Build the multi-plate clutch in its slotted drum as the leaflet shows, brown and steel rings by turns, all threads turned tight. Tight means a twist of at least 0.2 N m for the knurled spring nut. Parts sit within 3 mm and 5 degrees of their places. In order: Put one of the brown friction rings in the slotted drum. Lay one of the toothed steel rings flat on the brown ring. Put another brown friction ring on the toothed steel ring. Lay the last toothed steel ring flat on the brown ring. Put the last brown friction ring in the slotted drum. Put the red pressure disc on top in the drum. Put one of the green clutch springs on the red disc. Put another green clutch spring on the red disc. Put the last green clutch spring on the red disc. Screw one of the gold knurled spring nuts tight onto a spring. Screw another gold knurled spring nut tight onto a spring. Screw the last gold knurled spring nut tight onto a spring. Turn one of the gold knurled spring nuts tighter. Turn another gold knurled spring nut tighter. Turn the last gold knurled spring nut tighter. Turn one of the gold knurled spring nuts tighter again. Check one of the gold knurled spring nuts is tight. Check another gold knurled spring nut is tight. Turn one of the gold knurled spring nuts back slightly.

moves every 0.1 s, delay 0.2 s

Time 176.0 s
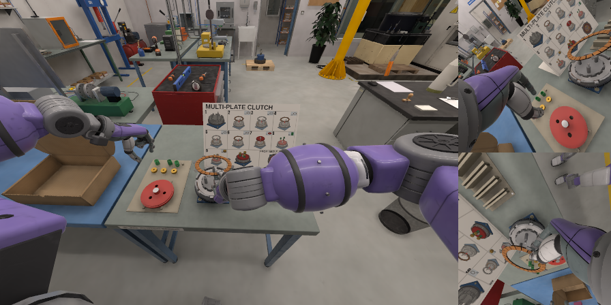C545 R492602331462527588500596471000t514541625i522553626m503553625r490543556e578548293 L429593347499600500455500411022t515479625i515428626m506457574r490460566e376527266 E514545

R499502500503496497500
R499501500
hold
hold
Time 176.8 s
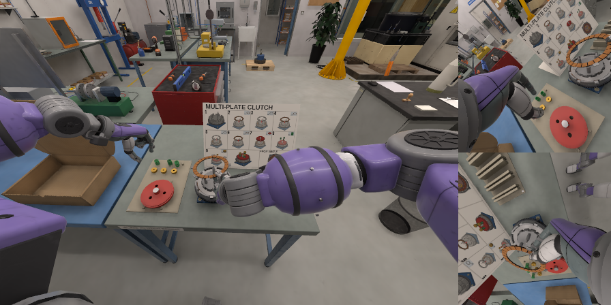C545 R491604332455524586511597479000t513541625i522553626m502553625r490543556e576548294 L429593347500600500455500411022t515479625i515428626m506457574r490460566e376527266 E514545

hold
hold
R500503500m501487493
R501507500500500499500
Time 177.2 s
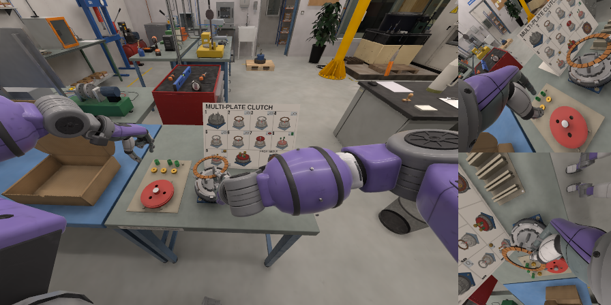C545 R491604332455524586511597479000t512540625i522552626m504553625r490543556e576548294 L429593347500600500455500411022t515479625i515428626m506457574r490460566e376527266 E514545

R501513500
R501517500500501498500t503532484i498485493m497488494
R501521500t510529486i499492495m496486492
R501522500500501498500t518523489i499496498m495483491
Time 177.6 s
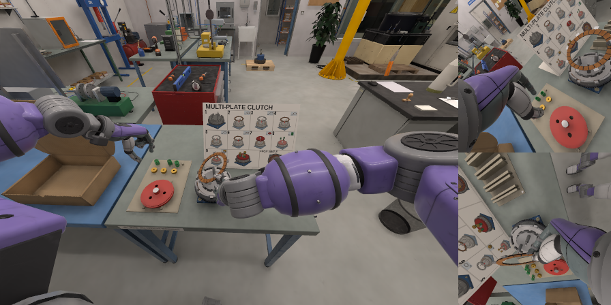C545 R491607332455525586512597479000t504543623i521545624m510555625r490543556e576549294 L429593347500600500455500411022t515479625i515428626m506457574r490460566e376527266 E514545

R501522500t517511496i500499500m495484491
R501519500
R501515501t516506499i501502501m496486492
R500512500i500501500
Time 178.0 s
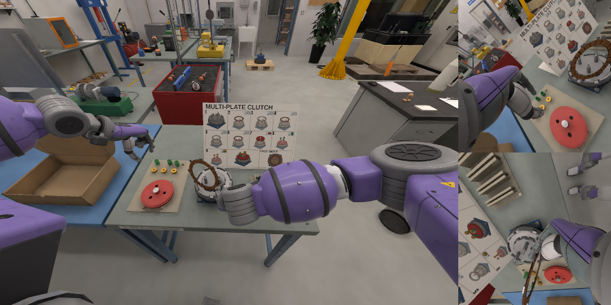C545 R491616332457526586514597478000t501563613i520536619m509554625r490543556e574554294 L429593347499600500455500411022t515479625i515428626m506457574r490460566e376527266 E514545

R500507500m496488494
R500505499t515507498
Rt516509496i500499499m497486492
R500501500
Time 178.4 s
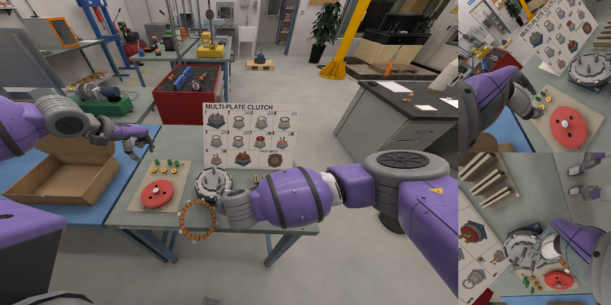C545 R491621332457526586514597478000t502563614i520537619m508552624r490543556e573558293 L429593347500600500455500411022t515479625i515428626m506457574r490460566e376527266 E514545

hold
Rt518503501i501503502m500491495r500501498
Rt517495505i502507504m500495497
Rt516487508i503510505m500500499r500501498
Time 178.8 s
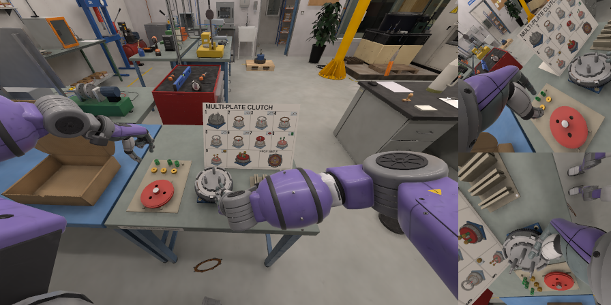C545 R491621332457526586514597478000t499562613i520536618m506552624r490543556e573558292 L429593347500600500455500411022t515479625i515428626m506457574r490460566e376527266 E514545

Rt515478509i503509504m500501500r500501499
Rt516479508
Rt515478508
Rt514475509m499501500
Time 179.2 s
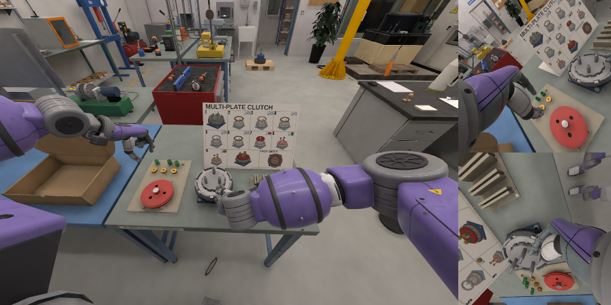C545 R491621332457526586514597478000t500558615i522546623m507552625r490544554e573558293 L429593347500600500455500411022t515479625i515428626m506457574r490460566e376527266 E514545

Rt513472510
Rt512471509
Rt505484503m500499499
hold
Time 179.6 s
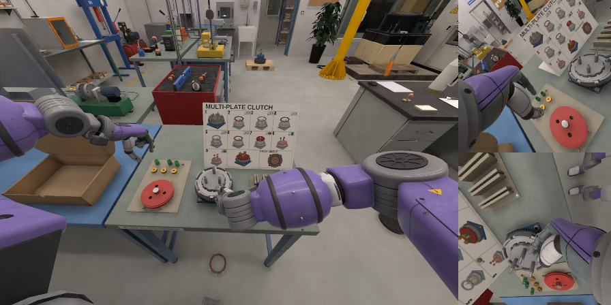C545 R491621332457526586514597478000t508539621i523548624m507553625r490544554e573558293 L429593347500600500455500411022t515479625i515428626m506457574r490460566e376527266 E514545

hold
hold
R500501499 L500505499501499501500
R501501497 L499511497501497502500
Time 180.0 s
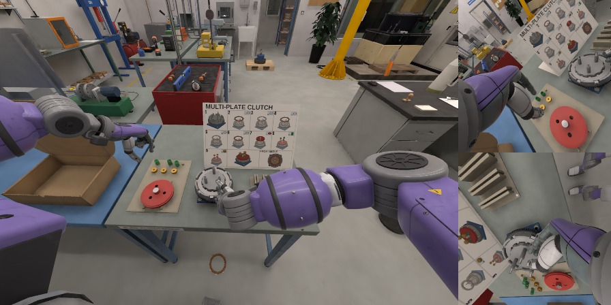C545 R491621332457526586514597478012t513523624i523548624m507552624r490544554e573558293 L429593347500600500455500411022t515479625i515428626m506457574r490460566e376527266 E514545

R502503495 L499522493502493504500
R504505493 L499530491503489506500
R505506491499500500500 L498539488504487508500
R506505489 L498544488504485509500
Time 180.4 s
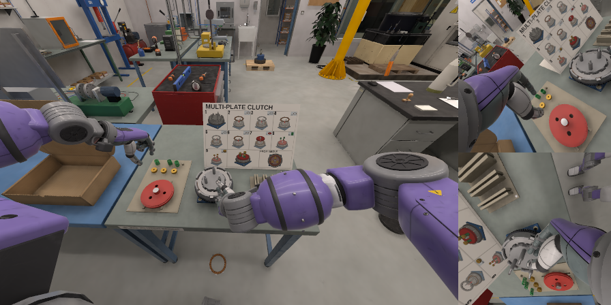C545 R492622331457526586514597478012t513523624i523548624m507552624r490544554e573558292 L428598345496600501459500409022t515479625i515428626m506457574r490460566e376527266 E514545

R509502488 L498545489504486508500
R514498488 L499542491504488507500
R523489490 L499537492504491506500
R531482494 L500529495503494504500
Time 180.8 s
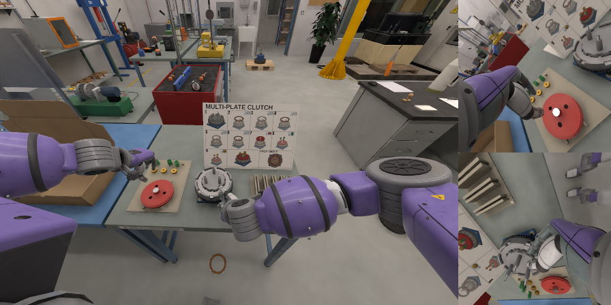C545 R494624326457526586514596478012t513523624i523548624m507552624r490544554e576560291 L427615341485599504478501403022t515479625i515428626m506457574r490460566e377534270 E514545

R539478498 L500520498501497502500
R545477501 L500512499
R551479503 L499505500
R554483504e544468467
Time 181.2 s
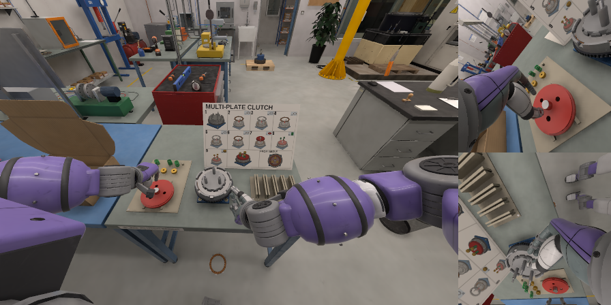C545 R506618323457526586514596478012t513523624i523548624m507552624r490544554e588554286 L426627339479598506487504401022t515479625i515428626m506457574r490460566e379543274 E514545

R554487505
R554488506
R549490505
R543492505e523486463
